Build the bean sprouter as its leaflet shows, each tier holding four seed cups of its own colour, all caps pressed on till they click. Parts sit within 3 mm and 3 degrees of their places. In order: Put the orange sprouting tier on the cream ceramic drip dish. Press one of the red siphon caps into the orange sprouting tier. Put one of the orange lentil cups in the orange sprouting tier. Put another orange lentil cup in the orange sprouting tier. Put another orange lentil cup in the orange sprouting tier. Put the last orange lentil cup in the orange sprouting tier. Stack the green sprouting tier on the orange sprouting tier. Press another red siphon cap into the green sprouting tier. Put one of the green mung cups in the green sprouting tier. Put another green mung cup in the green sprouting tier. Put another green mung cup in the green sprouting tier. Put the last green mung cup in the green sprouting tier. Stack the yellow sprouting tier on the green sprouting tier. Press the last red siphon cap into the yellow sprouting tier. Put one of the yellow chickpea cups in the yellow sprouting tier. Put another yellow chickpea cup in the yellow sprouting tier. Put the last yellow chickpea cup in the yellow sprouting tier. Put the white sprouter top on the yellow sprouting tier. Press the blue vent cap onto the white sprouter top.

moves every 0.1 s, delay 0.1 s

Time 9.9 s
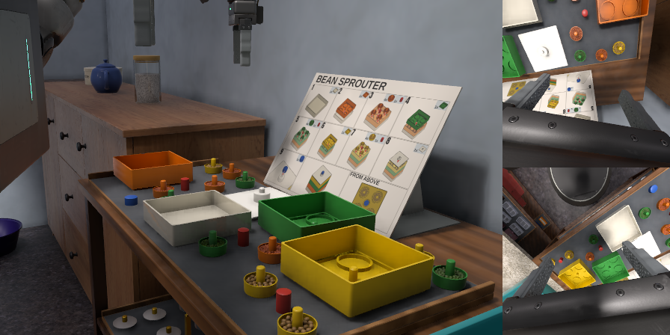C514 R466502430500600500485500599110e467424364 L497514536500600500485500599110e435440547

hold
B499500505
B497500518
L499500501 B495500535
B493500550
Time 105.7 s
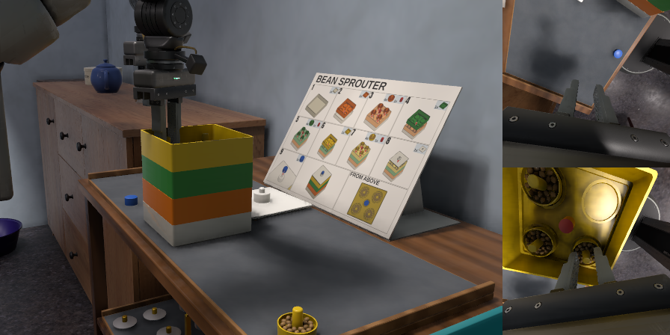C514 R466546468500600500448500414025e492451417 L451535519500600500428500431025e402450554

R501483496
R508475486
R515472473
R521481462e511486455
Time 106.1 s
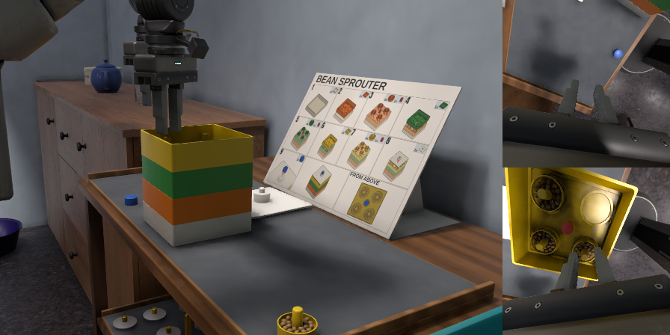C514 R470535461500600500448500414025e493445408 L451535519500600500428500431025e402450554

R524493455e515493452
R526499452e517498450
R526501453e516502450
R526506454e515506451
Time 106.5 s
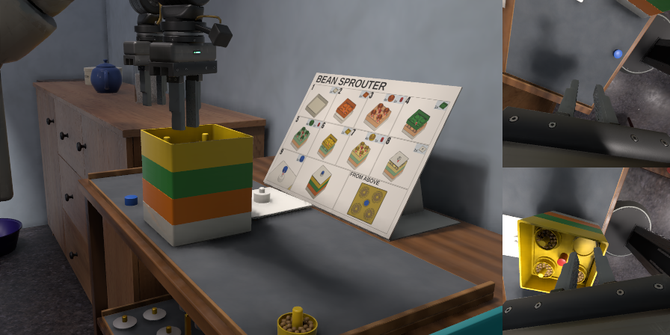C514 R480535444500600500448500414025e500444387 L451535519500600500428500431025e402450554

R526511454e514510453
R525517455e514514456
R524521456e514518457
R524523457e512521458
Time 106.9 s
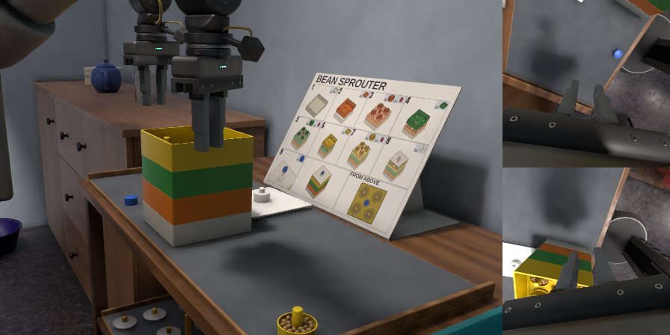C514 R490541425500600500448500414025e506450369 L451534519500600500428500431025e401450554

R524523457e510522457
R523523457e508524456
R524523457e504523457
R524523457
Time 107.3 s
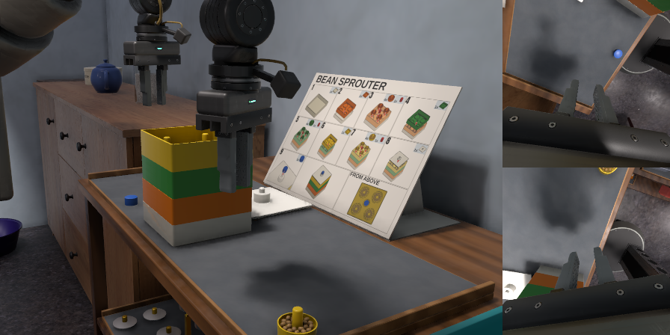C514 R501551407500600500448500414025e509460350 L451535519500600500428500431025e402450554

R524524457
R523523458
R524522458
R523523458
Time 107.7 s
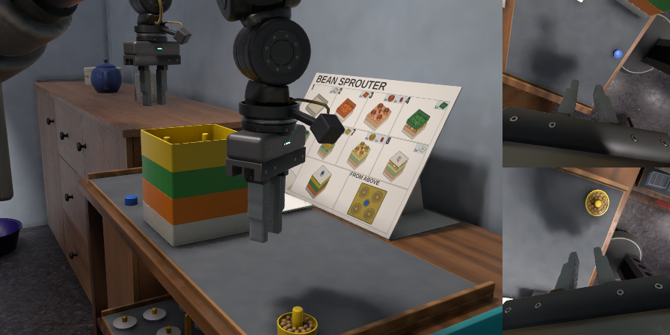C514 R511561390500600500448500414025e508472332 L451535519500600500428500431025e402450554

R521524461e490523466
R515522473e493515478
R508518487
R503510497
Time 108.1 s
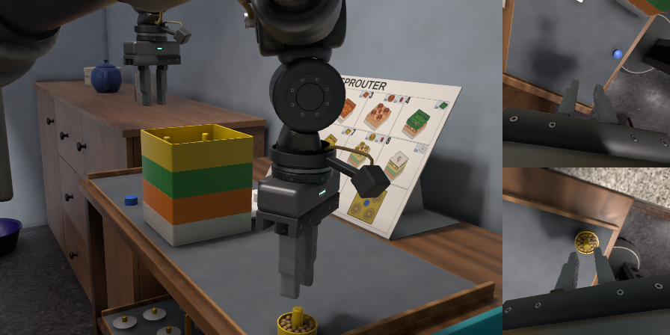C514 R517570378500600500448500414025e505479323 L451534519500600500428500431025e402450554

hold
hold
hold
hold
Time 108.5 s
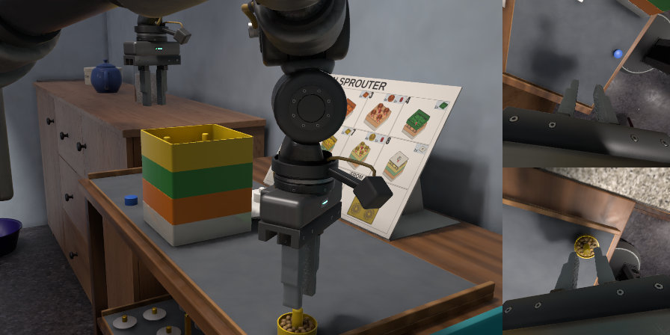C514 R517571378500600500448500414025e506480323 L451535519500600500428500431025e402450554

R500500500
R499503500
R499508500
R499512500
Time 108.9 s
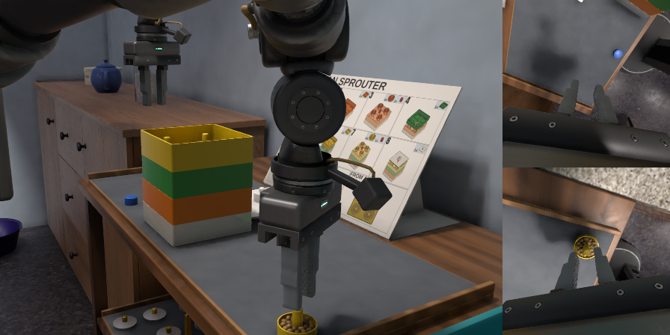C514 R517573378500600499448500414025e506480323 L451535519500600500428500431025e402450554

R500514500
R500511500
R500507500
R500503501
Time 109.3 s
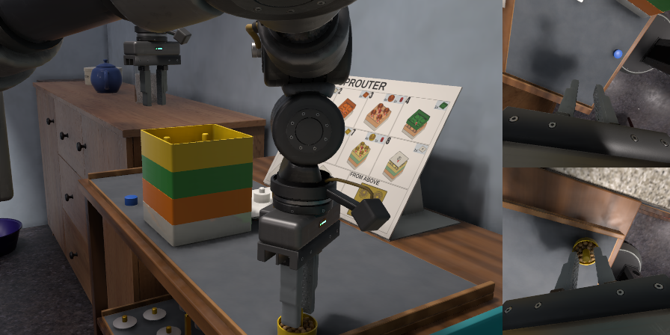C514 R517577378500600499448499414025e507483324 L451535519500600500428500431025e402450554

hold
hold
R500500500500500500475
hold
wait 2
